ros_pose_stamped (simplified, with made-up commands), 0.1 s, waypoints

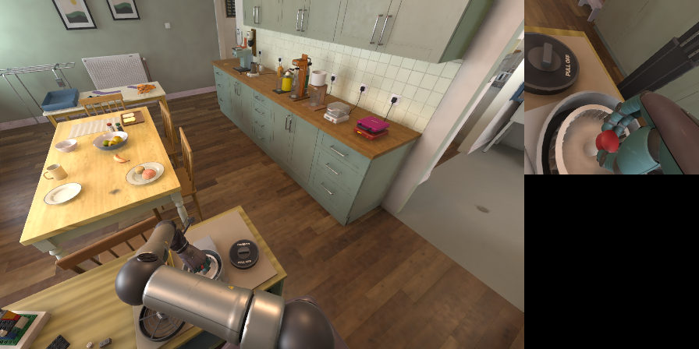R 510 129 884, 0 0 -100, -83 -56 0, 21, tips 15 27 124, 24 63 126, 6 64 125, -10 43 56, -22 42 51. Base. Camera 16 114 1766, 66 -38 -65, -49 -87 0
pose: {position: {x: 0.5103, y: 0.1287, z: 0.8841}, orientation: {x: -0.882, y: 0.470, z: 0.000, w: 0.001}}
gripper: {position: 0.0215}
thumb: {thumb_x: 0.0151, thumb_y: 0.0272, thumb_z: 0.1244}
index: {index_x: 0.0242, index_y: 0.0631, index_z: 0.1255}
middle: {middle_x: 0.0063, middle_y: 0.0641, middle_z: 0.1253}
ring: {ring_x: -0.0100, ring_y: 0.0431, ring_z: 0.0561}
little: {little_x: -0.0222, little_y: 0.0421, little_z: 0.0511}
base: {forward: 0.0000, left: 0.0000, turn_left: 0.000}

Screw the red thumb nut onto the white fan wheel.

pose: {position: {x: 0.5106, y: 0.1299, z: 0.8833}, orientation: {x: -0.889, y: 0.459, z: 0.000, w: 0.000}}
gripper: {position: 0.0252}
thumb: {thumb_x: 0.0151, thumb_y: 0.0242, thumb_z: 0.1244}
index: {index_x: 0.0233, index_y: 0.0661, index_z: 0.1255}
middle: {middle_x: 0.0063, middle_y: 0.0671, middle_z: 0.1253}
ring: {ring_x: -0.0102, ring_y: 0.0426, ring_z: 0.0558}
little: {little_x: -0.0217, little_y: 0.0416, little_z: 0.0511}
base: {forward: 0.0001, left: -0.0001, turn_left: 0.000}
